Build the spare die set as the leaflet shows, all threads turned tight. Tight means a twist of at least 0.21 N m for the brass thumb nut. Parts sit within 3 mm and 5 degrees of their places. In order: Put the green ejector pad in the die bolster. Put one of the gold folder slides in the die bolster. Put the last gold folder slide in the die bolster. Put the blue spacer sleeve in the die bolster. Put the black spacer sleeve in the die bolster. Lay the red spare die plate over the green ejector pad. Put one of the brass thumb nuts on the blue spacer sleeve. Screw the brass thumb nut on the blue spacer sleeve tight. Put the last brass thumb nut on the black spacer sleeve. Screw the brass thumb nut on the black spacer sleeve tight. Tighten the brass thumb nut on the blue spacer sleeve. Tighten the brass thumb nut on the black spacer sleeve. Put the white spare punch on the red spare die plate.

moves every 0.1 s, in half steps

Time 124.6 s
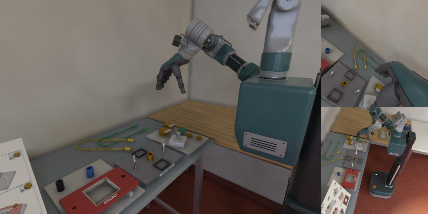C517 R510536420500600500421500562096t515488623i521606624m504606625r487607622l472604602e567497478

R500500496
R500496496
R501486497e501488502
R501472497e501474502
R501460497e501460502
R500452496e500454500
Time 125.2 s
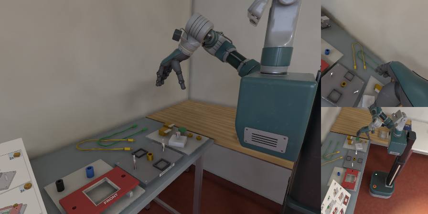C517 R510531420500600500421500562096t515488623i521606624m504606625r487607622l472604602e567492478

R500440496e502448499
R500444496e502452499
R501452497e500456500
R501458497e499458503
R501452497e501454502
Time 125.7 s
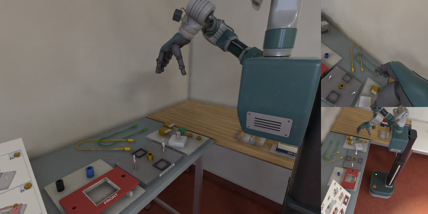C517 R510518420500600500421500562096t515488623i521606624m504606625r487607622l472604602e567480478

R500452496e500454500
R500452496e500456500
R500456496e500458500
R500458496e501460502
R501462497e499460503
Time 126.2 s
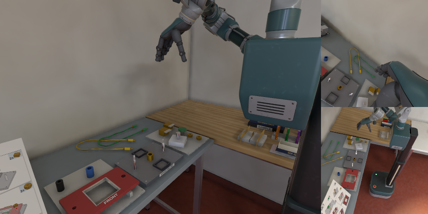C517 R510508420500600500421500562096t515488623i521606624m504606625r487607622l472604602e567468478

R501458497e499458503
R501454497e501456502
R500458496e500458500
R500470496e497464503
R500486496
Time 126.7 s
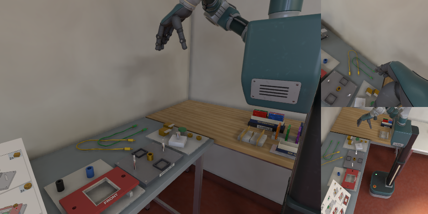C517 R510497420500600500421500562096t515488623i521606624m504606625r487607622l472604602e567458478

hold
hold
hold
R500496496
hold
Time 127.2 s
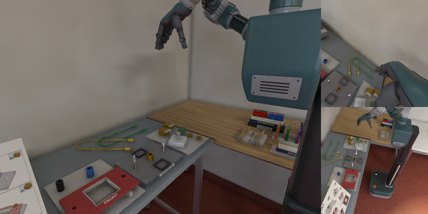C517 R510496420500600500421500562096t515488623i521606624m504606625r487607622l472604602e567457478

B500501502
B500505512
B500513528
B501521547
B501528561
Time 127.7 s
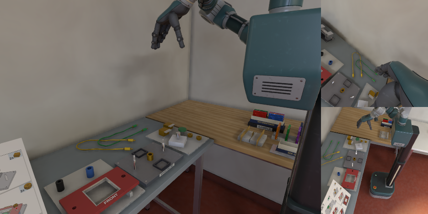C517 R506496412500600499418500557096t515488623i521606624m504606625r487607622l472604602e557457473

B500532570
B500534573
B500533571
B500529563
B499523550
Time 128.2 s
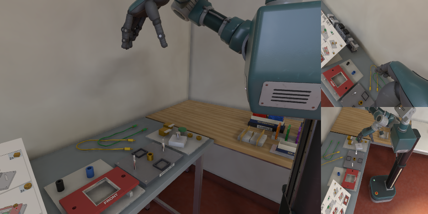C517 R489496375500600500406500535096t515488623i521606624m504606625r487607622l472604602e526457448

B500515534
B500506516
hold
hold
hold
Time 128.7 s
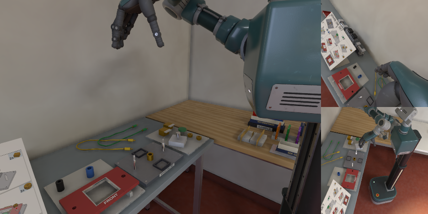C517 R488496366500600500404500529096t515488623i521606624m504606625r487607622l472604602e519457441

hold
hold
E499500
E484497
E456492
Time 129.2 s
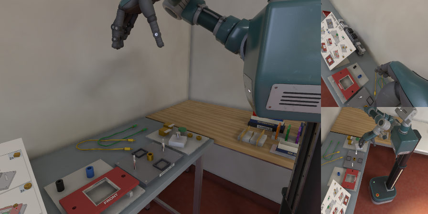C517 R487496366500600500404500529096t515488623i521606624m504606625r487607622l472604602e519457441

E425487
E407484
E412485
E437489
hold
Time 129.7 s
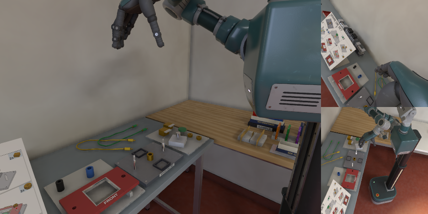C517 R488496366500600500404500529096t515488623i521606624m504606625r487607622l472604602e519457441

hold
hold
hold
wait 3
Rr500499500
Ri501500500m501500500r500482501l500495503
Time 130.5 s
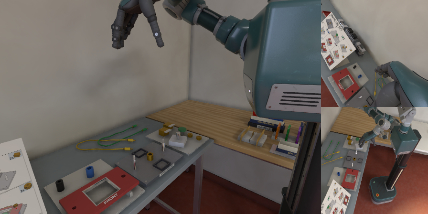C517 R488496366500600500404500529096t515488623i521606624m504606625r487605622l472604602e519457441

Ri502500500r501452490l503467506
Ri502500500m502500500r502439461l507440489
Rr502459450l507445459
Rr501485464l502473455
Rr501498482l501496474
